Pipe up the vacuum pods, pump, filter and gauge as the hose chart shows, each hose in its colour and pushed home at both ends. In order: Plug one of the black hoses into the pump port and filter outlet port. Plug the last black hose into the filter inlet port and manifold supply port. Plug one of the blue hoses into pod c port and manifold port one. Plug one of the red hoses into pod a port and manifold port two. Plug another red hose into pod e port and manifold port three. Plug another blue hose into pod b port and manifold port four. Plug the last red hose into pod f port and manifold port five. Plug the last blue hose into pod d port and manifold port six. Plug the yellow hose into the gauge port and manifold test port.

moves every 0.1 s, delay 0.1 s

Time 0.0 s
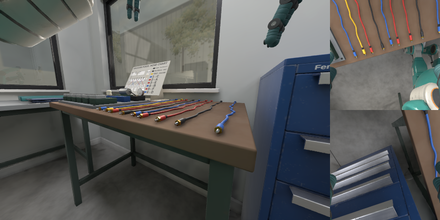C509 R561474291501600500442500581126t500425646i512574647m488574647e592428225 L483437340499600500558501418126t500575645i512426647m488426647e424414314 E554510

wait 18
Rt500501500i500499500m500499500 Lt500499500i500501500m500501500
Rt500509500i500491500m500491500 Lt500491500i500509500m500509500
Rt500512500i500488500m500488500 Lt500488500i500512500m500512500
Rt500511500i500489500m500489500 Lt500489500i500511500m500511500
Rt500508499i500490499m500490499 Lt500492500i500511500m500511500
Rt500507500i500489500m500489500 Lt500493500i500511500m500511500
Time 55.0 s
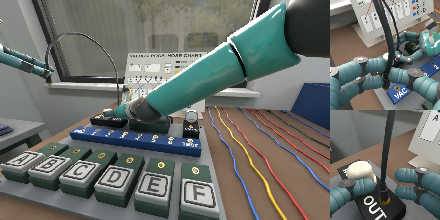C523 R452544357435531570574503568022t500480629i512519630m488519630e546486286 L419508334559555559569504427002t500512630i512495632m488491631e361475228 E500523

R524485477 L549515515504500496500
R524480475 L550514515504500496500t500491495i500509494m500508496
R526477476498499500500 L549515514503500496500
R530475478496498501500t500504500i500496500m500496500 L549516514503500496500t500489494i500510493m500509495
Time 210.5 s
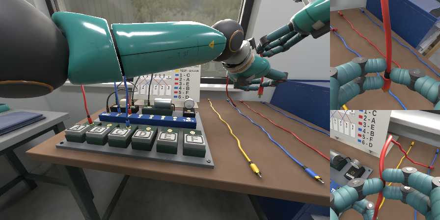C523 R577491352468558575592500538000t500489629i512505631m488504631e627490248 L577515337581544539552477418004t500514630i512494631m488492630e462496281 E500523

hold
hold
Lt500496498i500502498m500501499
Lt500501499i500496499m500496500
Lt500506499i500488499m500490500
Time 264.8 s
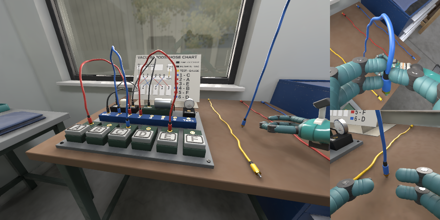C523 R587546337463527589592500539025t500478629i512520630m488520630e618529209 L559448322566571525550483415002t500512630i512494632m488492630e464449283 E500523

hold
hold
R500500500
L500500501
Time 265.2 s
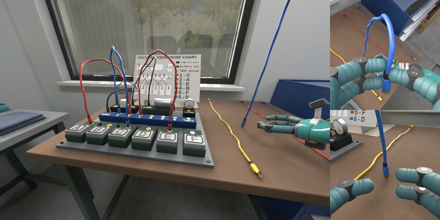C523 R587547337463526589592499539025t500478629i512520630m488520630e618530211 L559448322566571525550483415002t500512630i512494632m488492630e464449284 E500523

hold
R498503507
R493506517502499498500
R490508523502499497500
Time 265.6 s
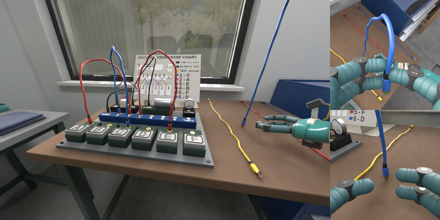C523 R587548339463526589592499539025t500478629i512520630m488520630e617530212 L559448322566571525550483415002t500512630i512494632m488492630e464449284 E500523

R490507523502500498500
R492506519501500498500
R494505516
R494505514
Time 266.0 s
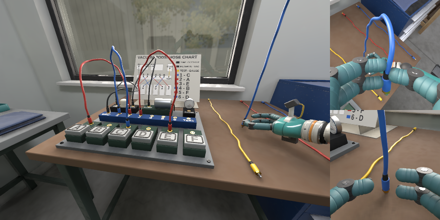C523 R583550349463525589592495539025t500478629i512520630m488520630e613532221 L559448322566571525550483415002t500512630i512494632m488492630e464449283 E500523

R494504513501500500500
R496502509
hold
hold
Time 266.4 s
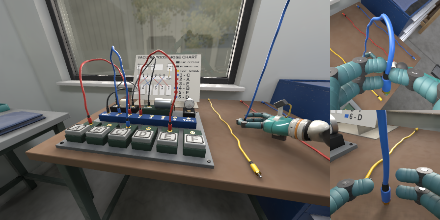C523 R581552353463525590592494539025t500478629i512520630m488520630e610533226 L559448322566571525550483415002t500512630i512494632m488492630e464449283 E500523

hold
Rt500502500i500499500m500499500
Rt500506500i500495500m500495500
Rt500506500
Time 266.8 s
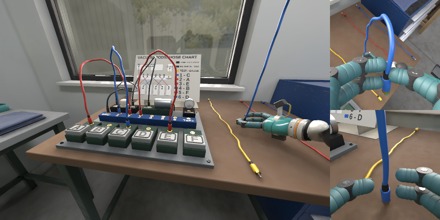C523 R581552353463525590592494539024t500479629i512520630m488520630e610533226 L559448322566571525550483415002t500512630i512494632m488492630e464449283 E500523

Ri500495500m500495500
Rt500503500i500495500m500495500
Rt500502500i500495500m500495500
Rt500503500i500495500m500495500
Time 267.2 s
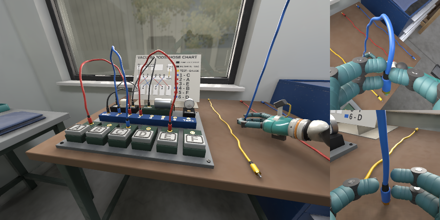C523 R581552353463525590592494539012t500485630i512514631m488514631e610533226 L559448322566571525550483415002t500512630i512494632m488492630e464449283 E500523

Rt500503500i500495500m500495500
Rt500504500i500495500m500498500
Rt500499500i500495500m500501500
Ri500495500m500501499
